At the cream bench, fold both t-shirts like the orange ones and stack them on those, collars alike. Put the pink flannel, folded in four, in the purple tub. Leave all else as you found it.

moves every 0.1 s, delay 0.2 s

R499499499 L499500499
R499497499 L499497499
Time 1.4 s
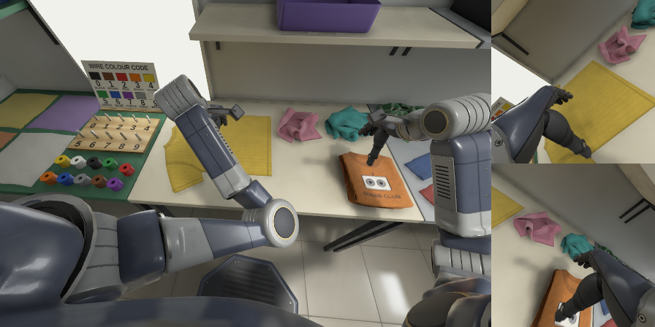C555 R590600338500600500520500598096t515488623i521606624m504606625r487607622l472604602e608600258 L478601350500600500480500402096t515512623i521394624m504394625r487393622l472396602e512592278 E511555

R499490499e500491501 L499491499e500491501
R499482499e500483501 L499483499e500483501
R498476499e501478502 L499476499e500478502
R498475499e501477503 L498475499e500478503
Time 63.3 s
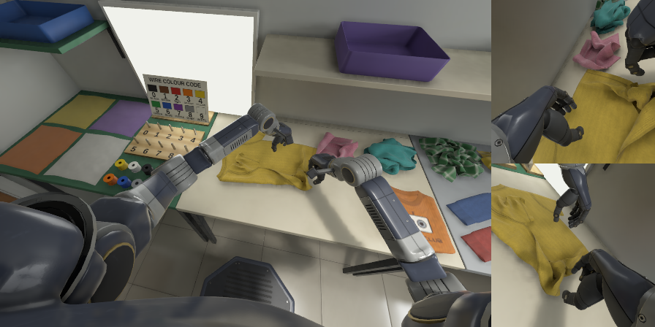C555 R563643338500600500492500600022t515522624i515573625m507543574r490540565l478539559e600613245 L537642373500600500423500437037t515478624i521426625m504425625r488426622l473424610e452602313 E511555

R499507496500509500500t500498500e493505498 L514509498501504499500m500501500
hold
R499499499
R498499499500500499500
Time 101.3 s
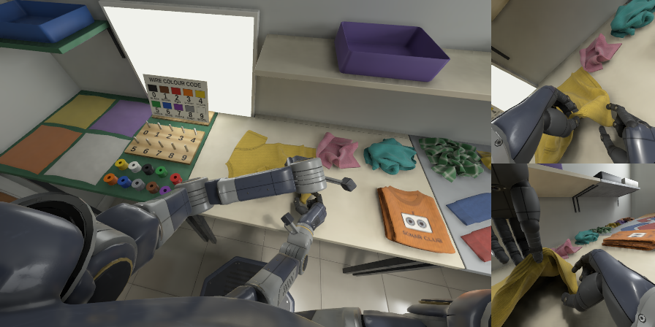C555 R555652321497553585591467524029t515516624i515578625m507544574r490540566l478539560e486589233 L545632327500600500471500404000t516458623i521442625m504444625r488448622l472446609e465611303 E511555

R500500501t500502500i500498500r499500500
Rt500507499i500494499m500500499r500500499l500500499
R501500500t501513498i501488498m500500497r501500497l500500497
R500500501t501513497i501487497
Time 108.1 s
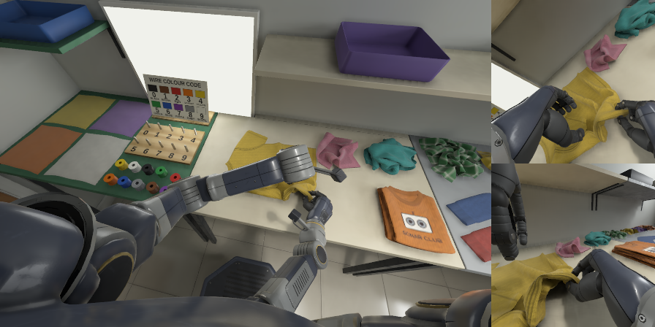C555 R558650322488567573581463547000t516540623i517555624m506545563r490543556l478542551e490595228 L538626330500600500468500405043t515482624i521424625m504424625r488424622l472421609e460611304 E511555

R504496499492490493500 L482497506500502501500t500501500m500499500r500499500l500499500
R504496498492490492500 L482497506501502501500t500501500i500499500m500499500r500499500l500499500e484502498
R504496498492490492500 L481498506501502500500t500501500e482502497
R504496499493490492500 L480499506500502500500t500502500i500499500m500499500r500499500l500499500
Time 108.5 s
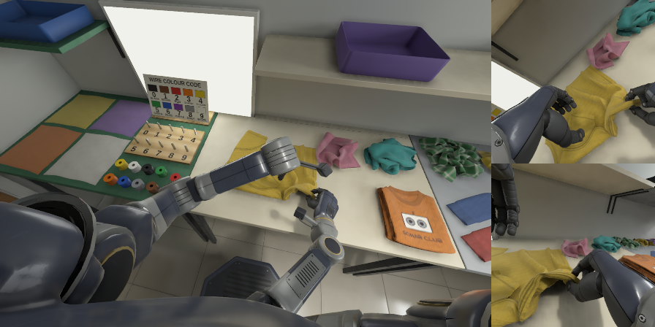C555 R560649321485577562568462563000t516540623i517554624m506545563r490543556l478542551e491597230 L530624333500600500465500406045t515483624i521423625m504423625r487422622l472421609e454613303 E511555

R503497499493490492500 L479501506499502500500i500499500
R503496499493490492500 L477501507500502500500i500499500m500499500r500499500l500499500
R503496499493490492500 L475500508500502500500i500499500m500499500r500499500l500499500
R504497498493491492500 L474501508500502500500t500501500i500499500m500499500r500499500l500499500
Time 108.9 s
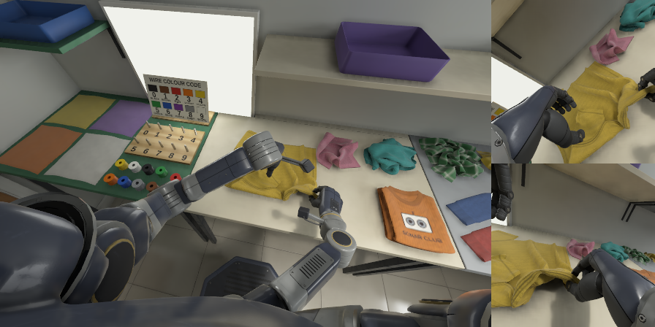C555 R561648320487585551553463576000t516540623i517554624m506545563r490543556l478542551e493600234 L522624336500600500462500408048t515485624i521422625m504422625r487421622l472420609e446615301 E511555

R504497498494491492500e507509505 L472502509500502500500r500499500
R503497498494490491500e508509505 L471502509500502500500i500499500m500499500r500499500l500499500
R503497498493490491500 L469503509500502500500
R503497499493491491500 L469504510500502501500t500501500i500499500r500499500l500499500e482504484
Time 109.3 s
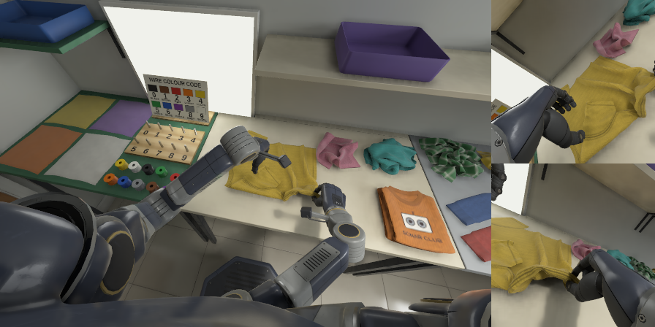C555 R563647320491591540536466587000t516540623i517554624m506545563r490543556l478542551e496604235 L510625340500600500459500409050t515486624i521421625m504421625r487421622l472419609e438618295 E511555

R502498499494492492500 L471504509500502501500e485503486
R502498498496492493500 L475503508e489504486
R502498498497494495500 L480503506500501500500e492503489
R501499499497496496500 L485502504
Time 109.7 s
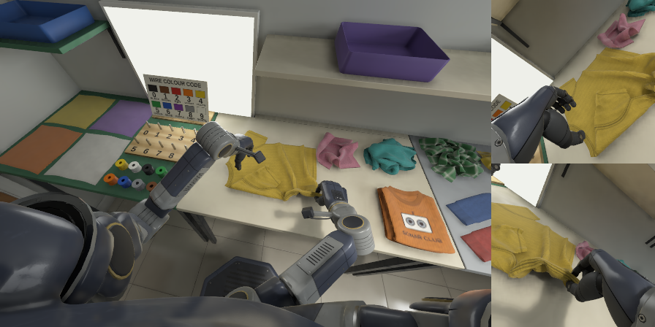C555 R564646319499596529520472594000t516540623i517554624m506545563r490543556l478542551e500608236 L497626345500600500456500410051t515486624i521420625m504420625r487420622l472418609e431620288 E511555

R501499499 L492501502
R501499499500499499500
hold
R500500499
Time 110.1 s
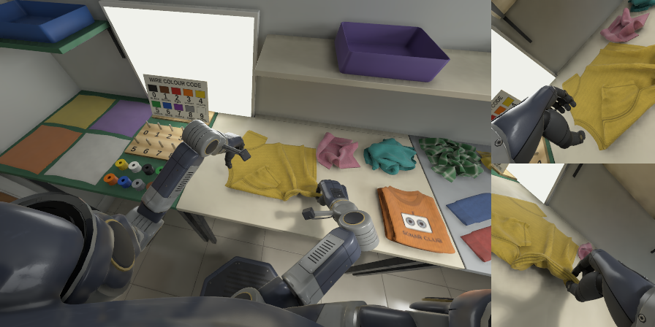C555 R565646319503597525511475596000t516540623i517554624m506545563r490543556l478542551e502610236 L490628347500600500455500411051t515486624i521420625m504420625r487419622l472418609e429621284 E511555

Lt500501500i500499500m500499500r500499500l500499500
L502502499500498500500
L504506499500496500500t500502500i500498500m500498500r500498500l500498500
L507511499500493500500m500498500
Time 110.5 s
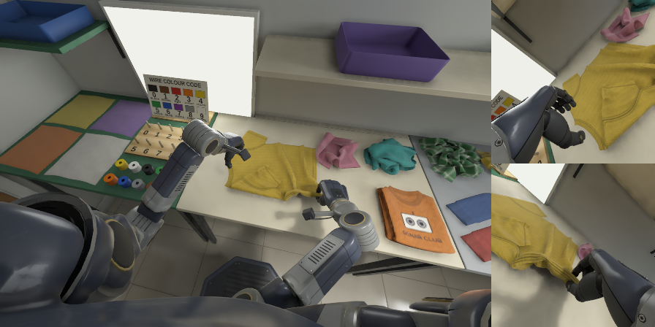C555 R565646319503597525511474596000t516540623i517554624m506545563r490543556l478542551e502610236 L490628347500600500456500410052t515487624i521420625m504420625r487419622l472417609e429621284 E511555

L509515500499491501500t501502500i500498500m500498500r500498500l500498500
L511519501499489501500t501502500i500498500m500498500r500498500
L511523501499489501500t500502500i500498500m500498500r500498500l501498500
L510525500499490500500t500502500i500498500
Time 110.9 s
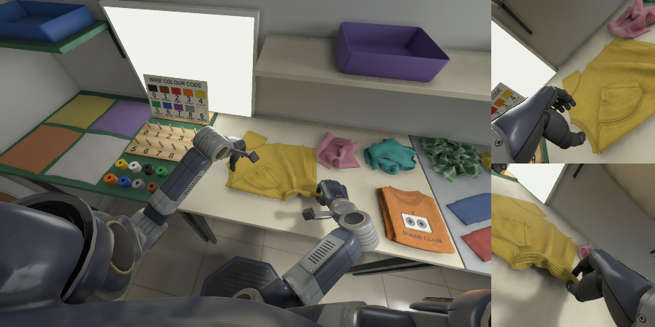C555 R565646319503597525511474596000t516540623i517554624m506545563r490543556l478542551e502610236 L493633347499600498466498406056t515489625i521418625m504418625r487417622l472415609e431622283 E511555

L509525500499493500500
L508525500500496500500
L506525500e502504491
L504523500
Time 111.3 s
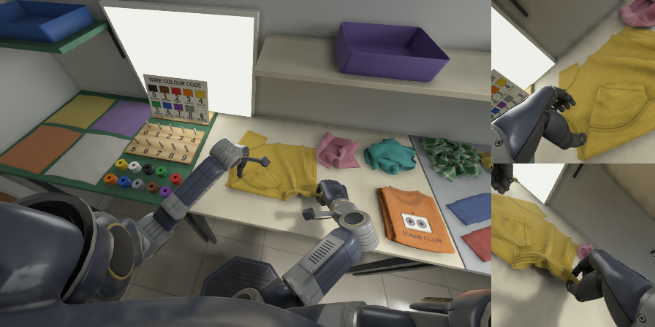C555 R565646319503597525511474596000t516540623i517554624m506545563r490543556l478542551e502610236 L497644348499600497479496402060t515491625i521416625m504416625r487416622l473413609e435625280 E511555

L502520500
L502516499
L501511499500500500500
L500505499
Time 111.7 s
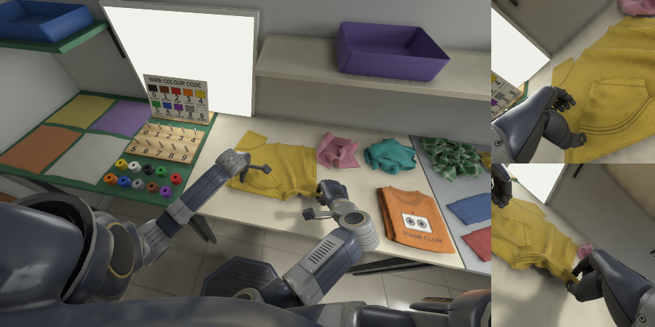C555 R565645319503597525511474596000t516540623i517554624m506545563r490543556l478542551e502610236 L499654348499600497480497402060t515491625i521416625m504416625r487416622l473413609e436626276 E511555

L500502499
hold
Lm500499500
hold
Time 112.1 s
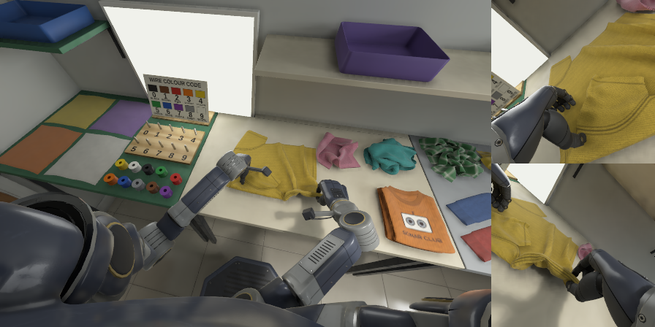C555 R565645319503597526511474596000t516540623i517554624m506545563r490543556l478542551e502610236 L499656348499600497480497402060t515491625i521416625m504416625r487416622l473413609e437627274 E511555

L499500500
L497500501
R499500500 L493500502500501500500
R498500500 L491500503
R497499499 L490500503500502500500m501499500
R497499499 L488500504500502500500i499500500
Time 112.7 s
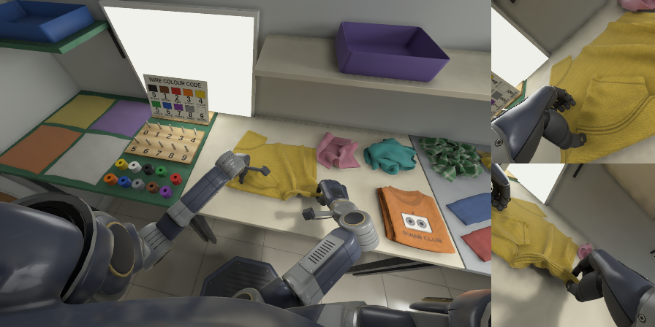C555 R565646319503597525511474596000t516540623i517554624m506545563r490543556l478542551e502610236 L497656349499600497479497402061t515491625i521416625m504416625r487416622l473413609e437627274 E511555

L487500504500502500500
R498500500 L487500504500502500500
R497500500 L487500505500502500500t500499500m499499501
R497499500 L487500505500502500500e494498500
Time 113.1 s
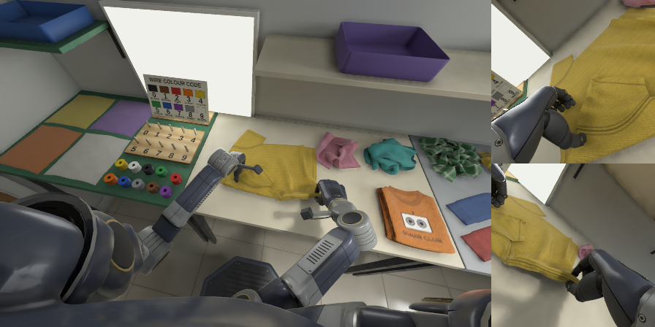C555 R564645319503597526511474596000t516540623i517554624m506545563r490543556l478542551e501609235 L493656351499600497476497403061t515491624i521416625m505415625r487416622l473413609e436627272 E511555

R498499500 L487500504500502500500
R498500500 L487500504500502501500
R498500499 L487500504500502501500i501500500
R498500499 L487500505500502500500
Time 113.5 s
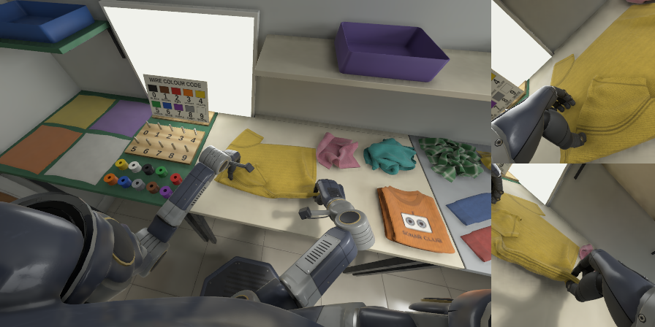C555 R563645319503597526511474596000t516540623i517554624m506545563r490543556l478542551e500609235 L487656353499600497473497404060t515490624i520416625m504415626r487416622l473413609e434627270 E511555

R498499500 L488500504500502500500t499500499m499500500
R498499500 L490501504500502500500
R498500499 L493501503
R499500499 L494500501499501500500
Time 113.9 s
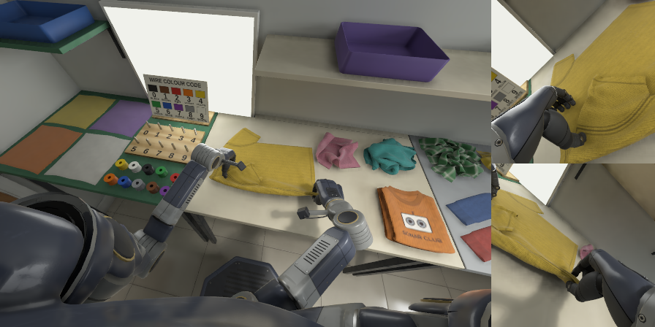C555 R562646319503597525511474596000t516540623i517554624m506545563r490543556l478542551e500608234 L482656355499600497470497405060t515490624i521416625m504415626r487416622l473413609e432627270 E511555

L496500500
Lt500501501
hold
hold
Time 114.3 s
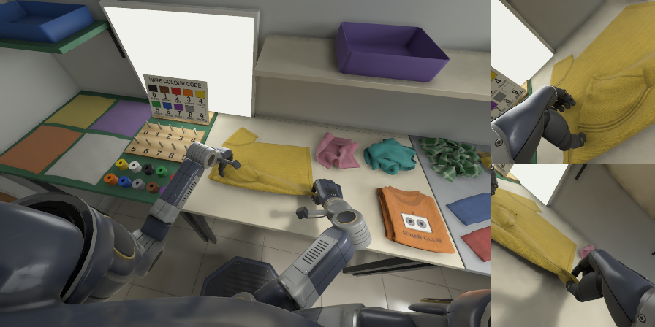C555 R561646319503597526511474596000t516540623i517554624m506545563r490543556l478542551e499608234 L479656357499600497468497405060t515490624i521416625m504415625r487416622l473413609e432627270 E511555

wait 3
Li499500500
hold
Re505506494
Re514514485
Re520518479
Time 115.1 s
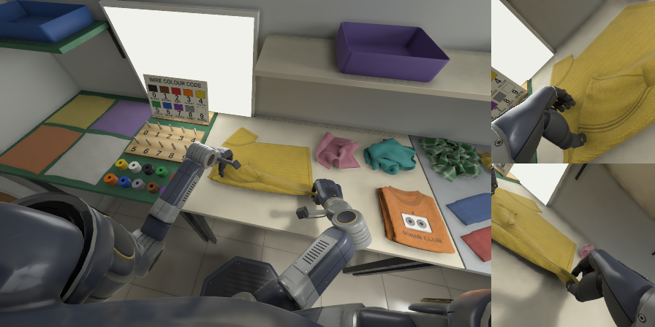C555 R561646319503597526511474596000t516540623i517554624m506545563r490543556l478542551e499608234 L479656357499600497468497405061t515491625i520416625m504416625r487416622l473413609e431627270 E511555

Re523517479 Lt501500500
Re524516480 Lm500499500
Re525514482 Li501500501
Re525513483
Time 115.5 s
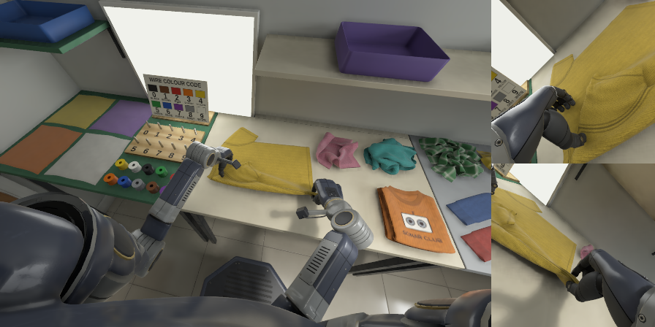C555 R561645319503597526511474596000t516540623i517554624m506545563r490543556l478542551e507614226 L479656357499600497468497405061t515491625i520416625m504416625r487416622l473413609e431627270 E511555

Re524512485 Li501500500
Re524510487
Re523509489 Lt500500499
R500499501498500500500 Lt499500499
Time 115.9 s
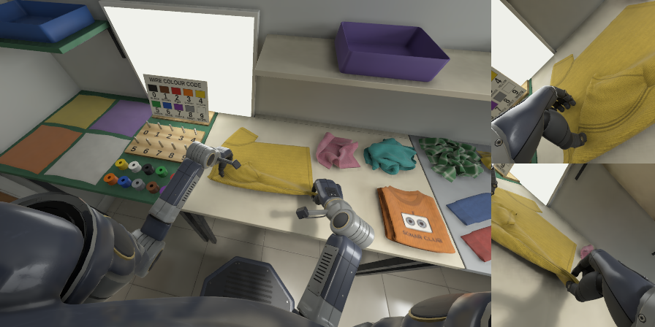C555 R561645320503597526511474596000t516540623i517554624m506545563r490543556l478542551e518620219 L479656357499600497468497405061t516491625i521416626m504415625r487416622l473413609e431627270 E511555

R500499503496501501500e515508504
R500500505494501501500
R500500507493501501500 Lt500500501m501500500
R501499510490501501500 Lm500501500
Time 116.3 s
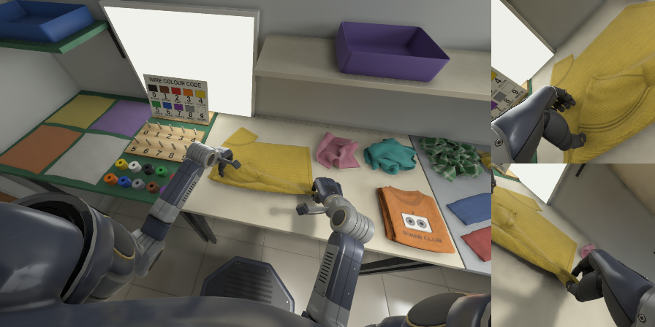C555 R561645320503598522512478597000t516540623i517554624m506545563r490543556l478542551e526623217 L479656357499600497468497405061t515491624i521415625m504415625r487416622l473413609e431627270 E511555

R501499512488501502500
R502500513487502502500 Li499500500
R502500513487501502500
R502501513487501502500
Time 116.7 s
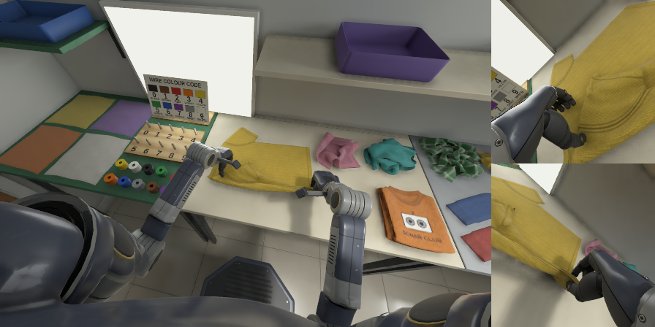C555 R561646325501600506514494599000t516540623i517554624m506545563r490543556l478542551e544630226 L479656357499600497468497405060t515491625i521416625m504416625r487416622l473413609e432627270 E511555

R503502514487501502500 Lm500500501
R502503515487500502500
R502504516487500503500
R502505515488500503500 Lm500499500
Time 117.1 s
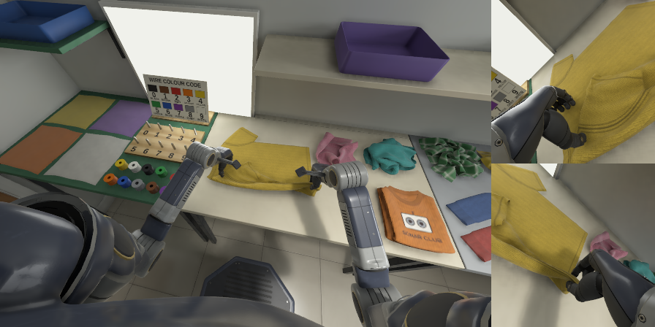C555 R562647330499599485515515598000t516540623i517554624m506545563r490543556l478542551e575627242 L479656356499600497468497405060t515491625i521416625m504416625r487416622l473413609e431627270 E511555

R502507513488500502500
R502508512487500502500e515481531 Li501500500
R502509512487500502500e513480530
R502509510489500502500e506484526
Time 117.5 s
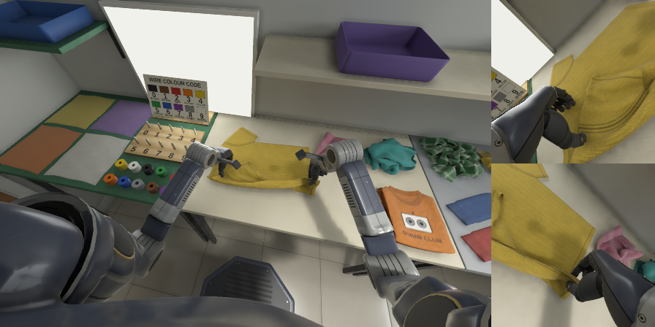C555 R563650336495594466514534593000t516540623i517554624m506545563r490543556l478542551e584620257 L479656356499600497468497405060t515491625i521416625m504416625r487416622l473413609e431627270 E511555

R501508508491500502500
R500506505493500501500
R500505503495500501500
R500503501497500500500
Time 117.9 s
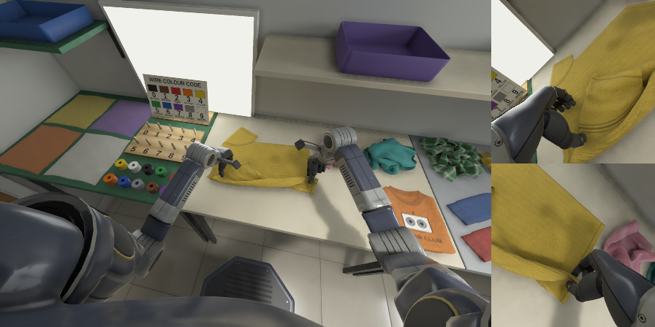C555 R563653339493587451513550586000t516540623i517554624m506545563r490543556l478542551e588613268 L479656356499600497468497405060t515491625i521416625m504416625r487416622l473413609e431627270 E511555

R500500500499500500500
Lt500500499
R500500499 Lm500499500
hold
hold
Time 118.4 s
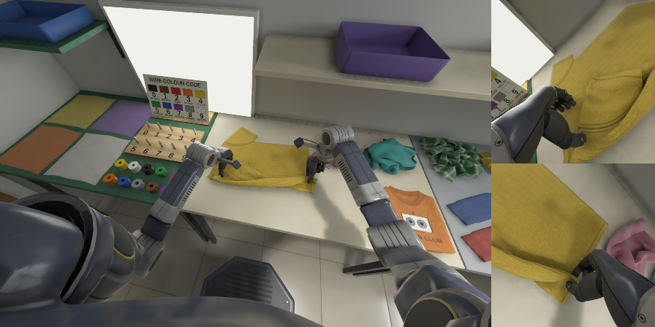C555 R563654340492585447513553584000t516540623i517554624m506545563r490543556l478542551e587611272 L479656356499600497468497405060t515491624i521416625m504416625r487416622l473413609e431627270 E511555

Li499500499
Lt500500501
hold
Li500500501
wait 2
R500499499503500499500
R499499499506500499500
R498499499508500499500i501491497 Li501500500
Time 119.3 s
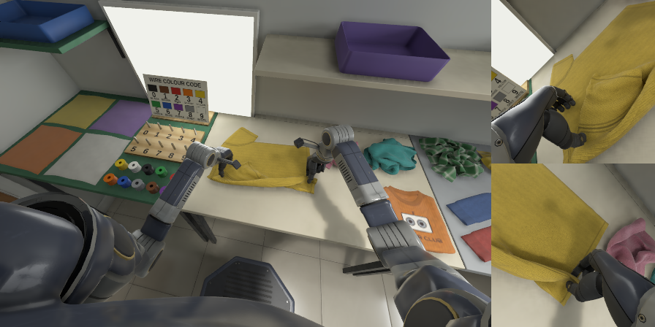C555 R563654340492585447513553584000t516540623i517554624m506545563r490543556l478542551e587611271 L479656356499600497468497405060t515491625i521416626m504415625r487416622l473413609e431627270 E511555

R498499499509500499500t500509497
R498498499508500499500t500506498i501494498m500500502r500499502l500499501
R498499499508500499500t500499500i500501500m500500504r500498506l501499502
R499499500508500498500t499494501i499506501m500499509r500498505l501498507 Lm500499501
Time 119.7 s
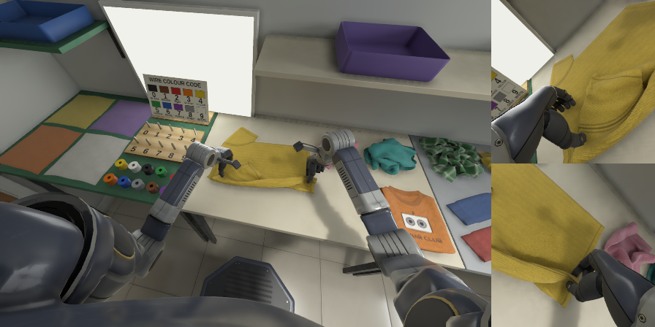C555 R563654340494590457514543589000t516540623i516554624m506545563r490543556l478542551e587614266 L479656356499600497468497405060t515491625i521416626m504415625r487416622l473413609e431627270 E511555

R499499500508500498500t499492501i499507501m500499506r500498507l500498505
R499499500508500499500t500491501i499508501m500500503r500499505l500499503 Lt500501499
R499499500508500499500t500495500i499504500m500500502r500500504l500500502 Lt500500499
R500500501508500499500t500495500i499505500m500500502r500500502 Li500499499
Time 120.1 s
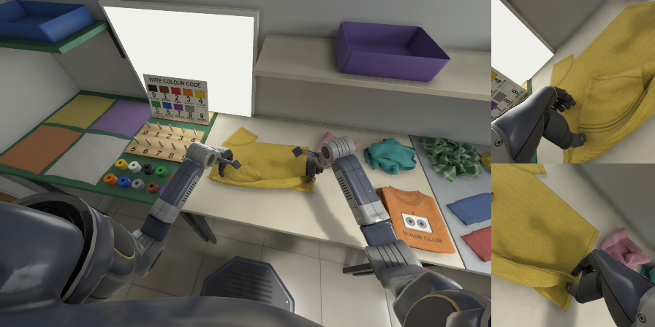C555 R562654341496595468515532594001t515535624i516559625m506544570r490541562l479540556e586618261 L479656356499600497468497405060t515491625i521416626m504415626r487416622l473413609e431627270 E511555

R500500502508500499500t500497500m500500502
R500500502509500499500t500494500i500506500m500500502l500500501 Lt500500501
R500499502509500499500t500497500i500503500e497505488 Li500500501
R501500502508500498500t500494500i500506500 Lm499499500
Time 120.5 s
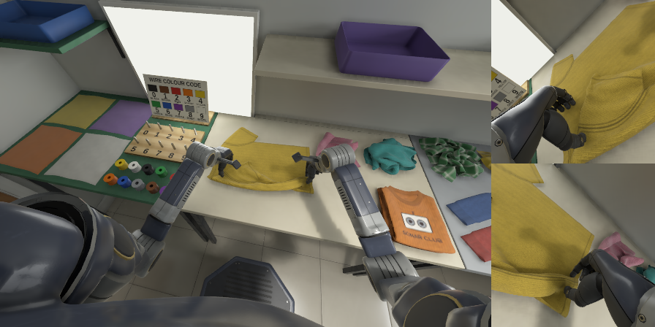C555 R562654342497598480515520597011t515528624i515565625m506544572r490540566l478540558e584621256 L479656356499600497468497405060t515491624i521415625m504416626r487416622l473413609e431627270 E511555

R501500502508500498500t500497500i500504500
R499501501508500499500t500495500i500505500
R500501500508500499500l501499501 Lm500499500
R500503499508500499500t500496500i500503500
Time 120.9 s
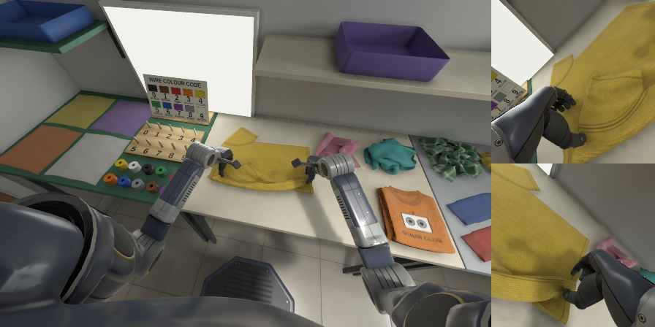C555 R563654344500600493515507599019t515523624i515571625m506544574r490540566l478540559e581623250 L479656356499600497468497405060t515491625i521415626m504416625r487416622l473413609e431627270 E511555

R500504498508500499500
R499503498505500499500 Lt500500499i500500499
hold
hold
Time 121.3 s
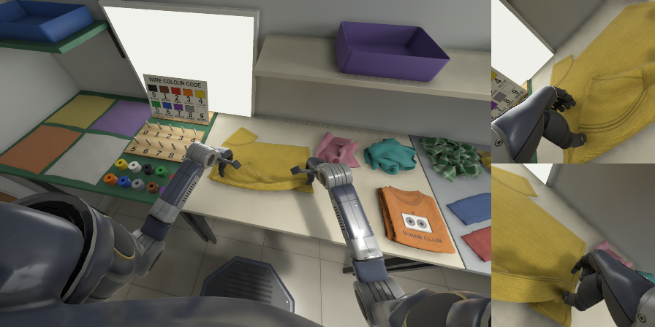C555 R563656345501600505515495599025t515519624i515575625m506544574r490540566l479539560e576627242 L479656356499600497468497405060t515491625i521416626m504415625r487416622l473413609e431627270 E511555

hold
Rt501499501
Lt500500501i500500501
R500498500 L500498499
R500495500 L500494499
R500490500499500500500 L500488500
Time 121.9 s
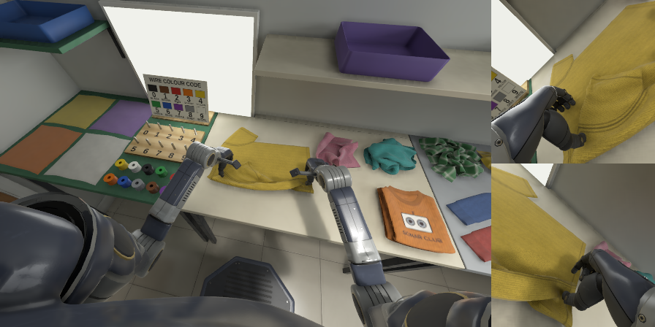C555 R563656345501600506515494599025t515519624i515575625m506544574r490540566l479539560e575627242 L479656356499600497468497405061t515491624i521415625m504415625r487416622l473413609e431627270 E511555

R500485500498500500500 L500483501m500501500
R500482501498499501500 L500481502
R501481502498498501500 L502480503
R501481503498497500500t500499499i500501500 L503480505
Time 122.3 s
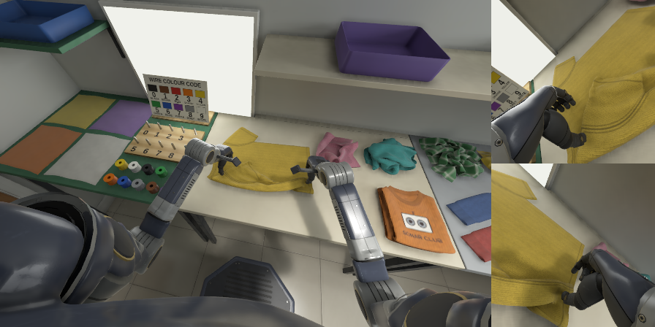C555 R563652345502600504515496599026t515518625i515575625m506544574r490540566l479539560e577626244 L479652357499600497468496405061t515491625i521415626m504415625r487416622l473413609e430626272 E511555

R501481505498495500500 L503481508501499500500
R502482507499492500500t500498500i500503500 L504482510
R502484509499489500500e519486515 L506483512e494488523
R503486510499487500500t500496500i500504500 L507485514501499499500e495487524
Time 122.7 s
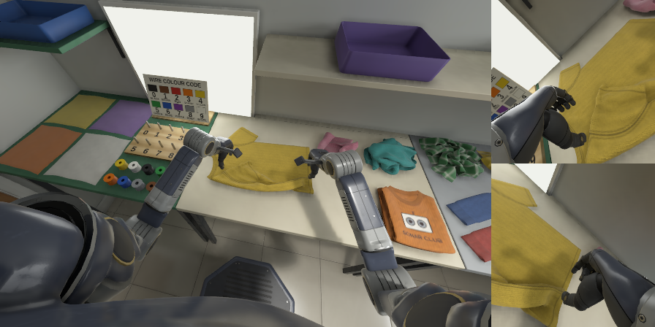C555 R563644346501600501510499599027t515518624i515576625m506544574r490540566l479539560e583623251 L480644359499600497469497405060t515491625i521415626m504416625r487416622l473413609e428623279 E511555

R504487511499485500500 L507487517e499488522
R503489512500484501500t500496500i500504500 L508489517502499500500e502489520
R503491511500485501500 L507492516502499500500
R503494509500487500500t500497500 L506495514
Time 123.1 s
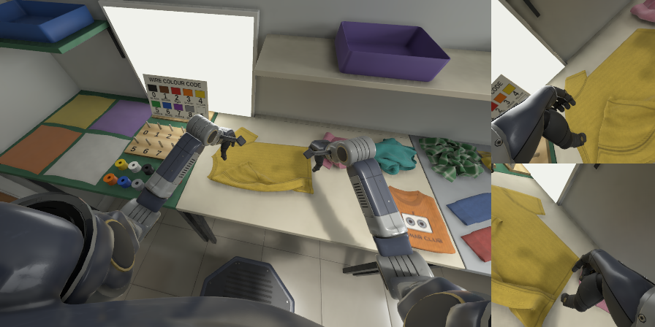C555 R564638351501600500491501600032t515514624i515580625m506544574r490540566l479539560e591616257 L483637366500600498470498405060t515491625i521415626m504416625r487416622l473413609e427618289 E511555

R502496507500490500500i500501500 L505497510501499499500
R501498505500493500500t500499500 L503498506
L501499502
hold
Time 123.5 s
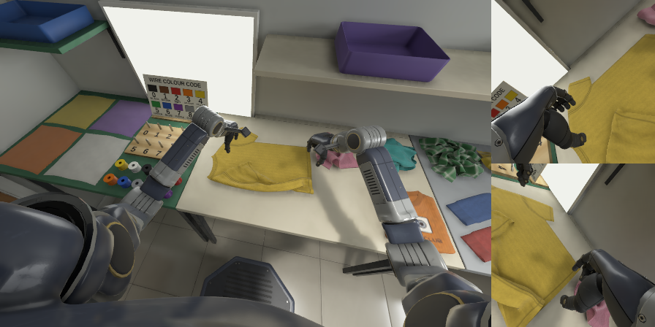C555 R565635355500600499471501596037t515511624i515582625m506544574r490540566l479539560e595612262 L486635372500600500471500404060t515491625i521415626m504416625r487416622l473413609e428614295 E511555

hold
R495499500501497500500i500499500 L501500497t500499500i500502500m500501500r500501500l500501500
R490500502501494500500t500504500i500497500 L502500495500501500500t500496500r500504500l500504500
R486500504500490500500i500496500l500500499 L504500492500502500500t500498500m500503500r500503500l500503500
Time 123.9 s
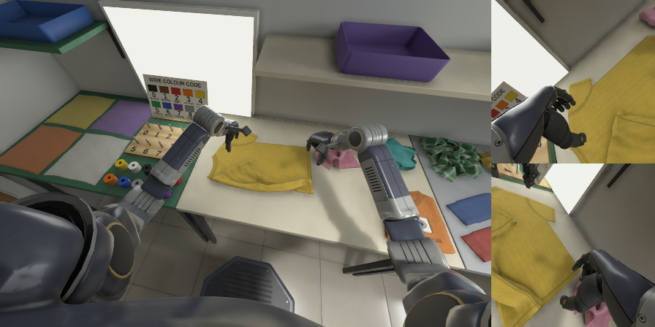C555 R566635356500600499469501595037t515511624i515582625m506544574r490540566l479539560e595611262 L486635373500600500471500404060t515491625i521415626m504416625r487416622l473413609e428614296 E511555

R482501505500487500500t500503500l500501500 L506501490500502500500m500501500r500505500l500505500
R478502506500485500500t500504500i500496500 L507503488500502500500t500492499i500504499m500503499r500504500l500504500
R476502507500484500500i500496500 L508504486500502500500t500496500i500504500m500505500r500505500l500504500
R476503507500484500500t500502500i500497500 L508505487500502500500t500496500i500505500r500505500l500504500
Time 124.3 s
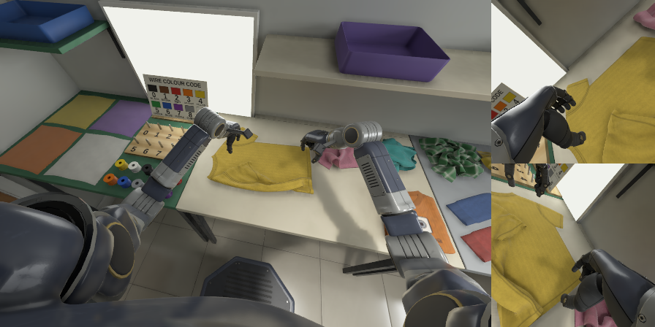C555 R560636358501600500455501589032t515514624i515579625m506544574r490540566l479539559e595609266 L488635370500600500469500405056t515488625i521417626m504418625r487419622l473417609e428615294 E511555

R478505507500485501500t500504500i500495500 L508506487500503500500t500496500i500505500m500505500r500505500l500504500
R479507506500485501500t500504500l500499500 L507507488i500505500m500505500r500504500l500504500
R480507505501486500500t500504500i500496500 L507509488500502500500t500496500i500505500m500505500r500504500l500504500
R481508504501487500500t500501500i500499500 L507510488t500496500i500505500m500505500l500504500
